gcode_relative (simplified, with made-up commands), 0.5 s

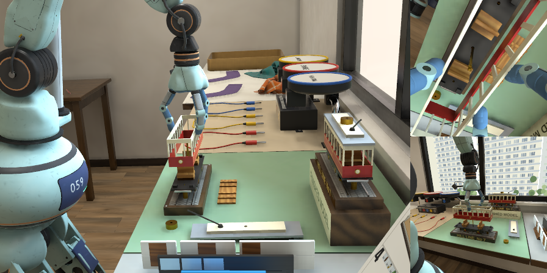R 377 36 175, 0 0 -100, 99 12 0, 64, tips 0 -47 147, 30 20 146, -31 20 146. Base. Camera 654 -997 478, -22 93 -30, 98 21 -6

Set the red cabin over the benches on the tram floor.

G91 G1 X0.2 Y0.0 Z-6.4 A0.4 B0.2 C0.0 S48.9
M100 (index) 1.1 0.3 0.2
